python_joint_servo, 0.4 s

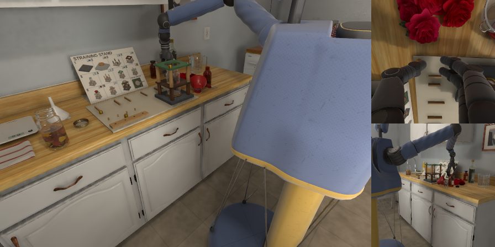R joints 125 34 -132 92 -69 28 -22, 836 -311 1001, -2 0 -100, -96 27 2, 30, tips 0 -27 176, 15 26 178, -15 26 178. Torso joints 622. Base. Camera -37 776 1426, 48 -71 -52, -84 -54 -2
arm.servo_j([2.176, 0.600, -2.308, 1.613, -1.201, 0.481, -0.386])
arm.gripper.move(0.030)
arm.move_thumb(0.000, -0.027, 0.176)
arm.move_index(0.015, 0.026, 0.178)
arm.move_middle(-0.015, 0.026, 0.178)
torso.move(0.622)
base.move(0.000, 0.000, 0.000)

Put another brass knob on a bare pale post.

arm.servo_j([2.096, 0.531, -2.315, 1.457, -1.186, 0.516, -0.452])
arm.gripper.move(0.031)
arm.move_thumb(0.000, -0.028, 0.177)
